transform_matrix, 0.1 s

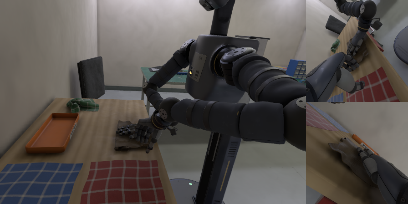R 372 11 759, 46 4 -89, 88 7 46, 29, tips 55 104 74, 26 143 96, 4 154 102, -18 145 97, -40 123 85. L 350 197 883, 26 0 -97, -7 100 -1, 44, tips 15 -17 124, 21 -76 125, 4 -76 125, -13 -76 122, -28 -79 109. Base. Camera 460 771 1279, -19 -91 -36, -98 16 9
right matrix: -0.083 0.883 0.461 0.372 0.997 0.073 0.038 0.011 0.000 0.463 -0.886 0.759; gripper: 0.029; thumb: 0.055 0.104 0.074; index: 0.026 0.143 0.096; middle: 0.004 0.154 0.102; ring: -0.018 0.145 0.097; little: -0.040 0.123 0.085
left matrix: -0.963 -0.072 0.259 0.350 -0.074 0.997 0.005 0.197 -0.259 -0.014 -0.966 0.883; gripper: 0.044; thumb: 0.015 -0.017 0.124; index: 0.021 -0.076 0.125; middle: 0.004 -0.076 0.125; ring: -0.013 -0.076 0.122; little: -0.028 -0.079 0.109
base: 0.000 0.000 0.000

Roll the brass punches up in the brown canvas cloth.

right matrix: -0.084 0.888 0.451 0.383 0.996 0.074 0.039 0.011 0.001 0.453 -0.892 0.758; gripper: 0.028; index: 0.027 0.142 0.098; middle: 0.004 0.153 0.103; ring: -0.017 0.143 0.099
left matrix: -0.963 -0.072 0.259 0.351 -0.074 0.997 0.005 0.197 -0.259 -0.014 -0.966 0.883; thumb: 0.015 -0.018 0.124; middle: 0.004 -0.077 0.125; little: -0.028 -0.078 0.109
